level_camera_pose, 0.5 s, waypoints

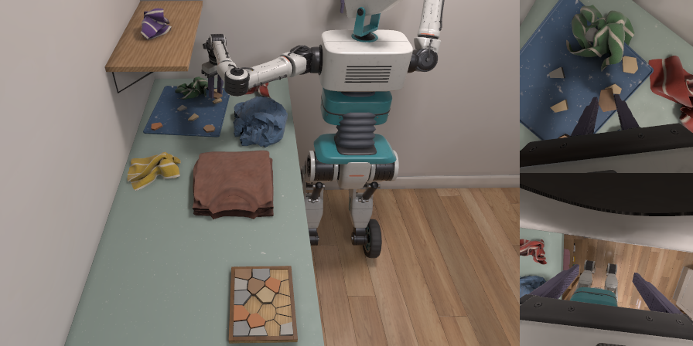R 433 686 1845, 0 100 0, 100 0 1, 128. L -200 989 1648, -11 99 10, 70 0 71, 39. Base. Camera 1060, 0 67 74, 100 0 0
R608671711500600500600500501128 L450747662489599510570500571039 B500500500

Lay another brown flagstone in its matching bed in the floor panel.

L452739656490599510570500571029 B499500500
